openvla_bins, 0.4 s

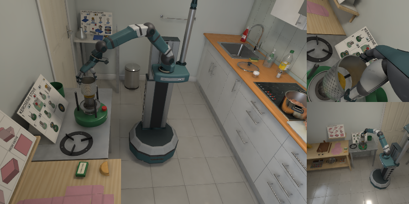R -429 -142 1338, -10 78 62, -80 30 -51, 96, tips 15 -8 124, 24 104 124, 6 103 126. Base. Camera 1070, 10 -79 -61

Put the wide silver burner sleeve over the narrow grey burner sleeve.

122 167 158 128 128 128 217 128 128 128 128 128 128 128 128 128 128 128 128
